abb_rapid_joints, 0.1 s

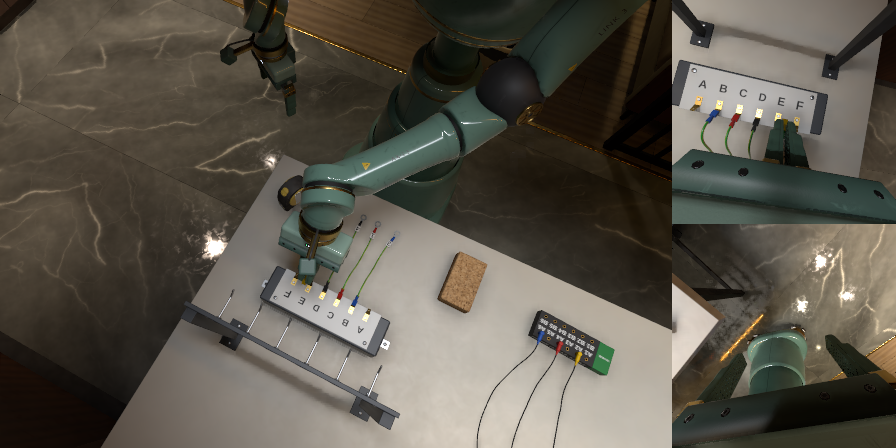R joints 66 19 -120 76 -124 57 -125, 390 -131 74, 0 0 -100, 0 -100 0, 110. L joints 29 4 -11 54 12 -74 65, 549 273 97, 35 23 -91, 53 -85 -1, 4. Torso joints 540. Base. Camera 610 431 802, -21 -29 -93, -85 53 3
T_ROB_R: MoveAbsJ [65.8,19.2,-120.4,75.8,-124.4,56.9,-124.5], vmax, fine, tool0;
T_ROB_R: g_MoveTo 110.0;
T_ROB_L: MoveAbsJ [29.0,3.5,-11.2,54.0,11.6,-74.2,65.2], vmax, fine, tool0;
T_ROB_L: g_MoveTo 4.2;
Set_torso [540.4];
Set_base [0.0,0.0,0.0];

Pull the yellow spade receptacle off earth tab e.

T_ROB_R: MoveAbsJ [65.8,19.3,-120.4,76.0,-124.6,56.9,-124.3], vmax, fine, tool0;
T_ROB_L: MoveAbsJ [33.5,3.5,-12.2,45.6,10.7,-69.1,64.2], vmax, fine, tool0;
T_ROB_L: g_MoveTo 0.1;
